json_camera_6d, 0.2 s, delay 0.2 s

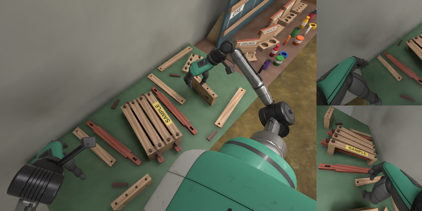R 180 -104 820, 6 52 85, -99 12 -1, 38, tips 15 20 124, 24 73 125, 6 74 125, -10 40 65, -21 39 59. L -256 164 510, 6 52 85, 68 60 -41, 96, tips 15 12 123, 21 -106 124, 4 -106 125, -13 -107 122, -28 -104 102. Base. Camera 828, -6 -52 -85
{"right": {"position": [0.180, -0.104, 0.820], "rotation": [0.107, 0.844, -0.526, -0.993, 0.120, -0.009], "gripper": 0.038, "thumb": [0.015, 0.020, 0.124], "index": [0.024, 0.073, 0.125], "middle": [0.006, 0.074, 0.125], "ring": [-0.010, 0.040, 0.065], "little": [-0.021, 0.039, 0.059]}, "left": {"position": [-0.256, 0.164, 0.510], "rotation": [0.729, -0.607, 0.317, 0.682, 0.604, -0.412], "gripper": 0.096, "thumb": [0.015, 0.012, 0.123], "index": [0.021, -0.106, 0.124], "middle": [0.004, -0.106, 0.125], "ring": [-0.013, -0.107, 0.122], "little": [-0.028, -0.104, 0.102]}, "base": [0.000, 0.000, 0.000]}

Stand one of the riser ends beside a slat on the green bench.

{"right": {"position": [0.231, -0.119, 0.873], "rotation": [0.397, 0.769, -0.501, -0.915, 0.372, -0.154], "gripper": 0.041, "thumb": [0.015, 0.019, 0.125], "index": [0.024, 0.074, 0.126], "middle": [0.006, 0.075, 0.125], "ring": [-0.010, 0.040, 0.065], "little": [-0.021, 0.039, 0.060]}, "left": {"position": [-0.256, 0.164, 0.510], "rotation": [0.729, -0.607, 0.317, 0.682, 0.604, -0.412], "gripper": 0.096, "thumb": [0.015, 0.012, 0.123], "index": [0.021, -0.106, 0.124], "middle": [0.004, -0.106, 0.125], "ring": [-0.013, -0.107, 0.122], "little": [-0.028, -0.104, 0.102]}, "base": [0.000, 0.000, 0.000]}
